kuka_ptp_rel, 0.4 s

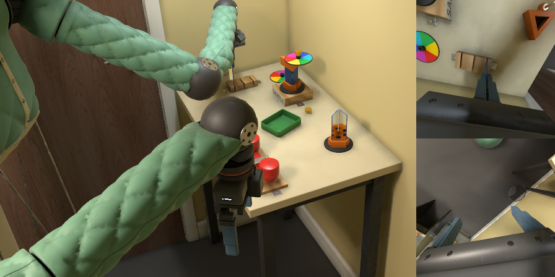R joints 72 48 -72 109 -100 98 -121, 743 -216 387, 0 0 -100, 0 100 0, 110. L joints 55 10 94 87 -55 -91 24, 467 872 107, 0 0 -100, -84 -54 0, 2. Torso joints 912. Base. Camera 937 -899 1072, -26 78 -57, 96 24 -11

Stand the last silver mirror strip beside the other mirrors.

L: PTP_REL {A1 1.69, A2 -0.16, A3 -2.00, A4 2.90, A5 -1.65, A6 -2.93, A7 -1.21}
L: GRIP(0.0)
